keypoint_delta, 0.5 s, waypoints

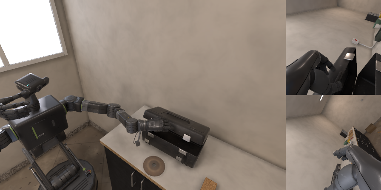R -485 367 535, 78 -11 62, 61 -6 -79, 96, tips 15 -12 123, 21 106 124, 4 106 125, -13 107 122, -28 104 102. L 166 659 659, 82 49 29, -57 72 39, 17, tips 16 -24 125, 15 -69 126, 6 -44 75, -10 -40 66, -22 -39 60. Camera 885, 1 54 84, 100 -1 0

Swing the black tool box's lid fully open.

R500500501500500500500499500 L508440562509493487501493503t495499499i500500500m500500500r500500500l500500500
